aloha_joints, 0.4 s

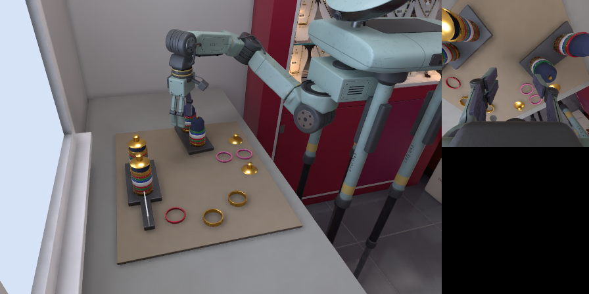R joints 62 114 -72 98 -63 103 -102, 683 -61 180, 0 -1 -100, -58 -82 1, 69. Torso joints 616. Base. Camera 811 860 691, -23 -79 -56, -97 25 4
[1.090, 1.996, -1.263, 1.715, -1.100, 1.793, -1.786, 0.58, 0.616, 0.000, 0.000, 0.000]

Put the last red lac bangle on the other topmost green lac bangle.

[0.856, 2.007, -1.347, 1.671, -1.109, 1.726, -1.661, 0.58, 0.615, 0.000, 0.000, 0.000]
